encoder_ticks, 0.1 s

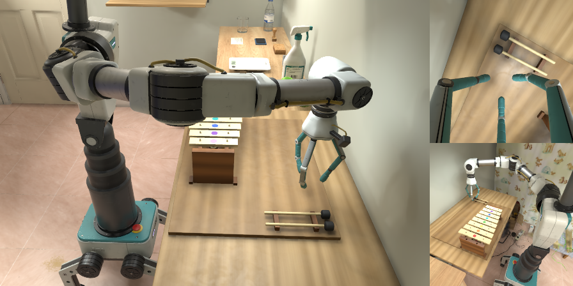R joints 114 42 -115 69 -74 82 26, 668 -272 99, 0 1 -100, -100 6 0, 55, tips 0 -34 199, 29 17 200, -30 17 199. Torso joints 253. Base. Camera 433 -977 699, -2 82 -57, 100 3 0
3342,2530,743,2833,1209,2981,2349,55,0,-34,199,29,17,200,-30,17,199,253,0,0,2048

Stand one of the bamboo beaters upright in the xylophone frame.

3320,2516,712,2710,1233,2964,2371,55,0,-34,199,29,17,200,-30,17,199,252,0,0,2048
